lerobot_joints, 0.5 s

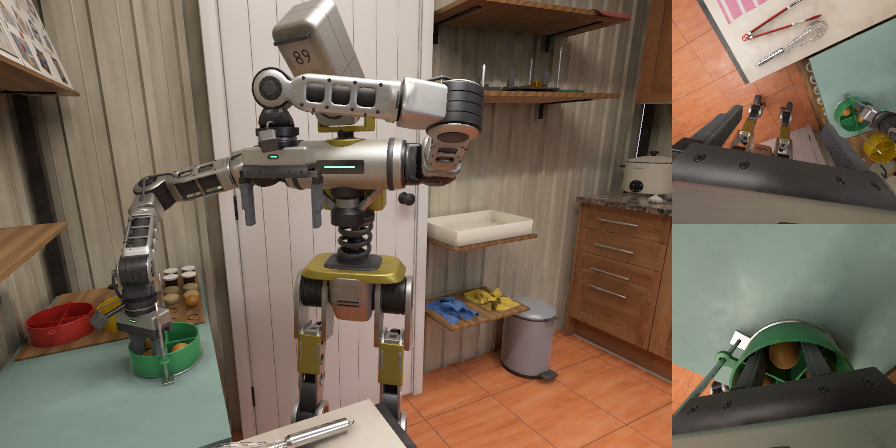R joints 54 71 -83 100 73 -65 40, 377 -377 30, 1 0 -100, -14 -99 0, 45. L joints 110 8 -87 85 -70 97 -101, 402 -31 364, 0 0 -100, 0 -100 0, 110. Torso joints 473. Base. Camera 983 212 503, -94 -24 -23, -24 97 -3
{"right_j1.pos": 54.1, "right_j2.pos": 71.3, "right_j3.pos": -82.9, "right_j4.pos": 100.1, "right_j5.pos": 72.9, "right_j6.pos": -65.4, "right_j7.pos": 39.7, "right_grip.pos": 41, "left_j1.pos": 110.4, "left_j2.pos": 8.2, "left_j3.pos": -87.5, "left_j4.pos": 85.3, "left_j5.pos": -70.2, "left_j6.pos": 96.8, "left_j7.pos": -101.2, "left_grip.pos": 100, "t1.pos": 473.2, "forward.pos": 0.0, "left.pos": 0.0, "turn_left.pos": 0.0}

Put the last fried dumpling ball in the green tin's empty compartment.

{"right_j1.pos": 56.7, "right_j2.pos": 73.9, "right_j3.pos": -80.6, "right_j4.pos": 104.0, "right_j5.pos": 75.0, "right_j6.pos": -69.9, "right_j7.pos": 39.8, "right_grip.pos": 41, "left_j1.pos": 110.4, "left_j2.pos": 8.2, "left_j3.pos": -87.5, "left_j4.pos": 85.3, "left_j5.pos": -70.2, "left_j6.pos": 96.8, "left_j7.pos": -101.2, "left_grip.pos": 100, "t1.pos": 473.2, "forward.pos": 0.0, "left.pos": 0.0, "turn_left.pos": 0.0}
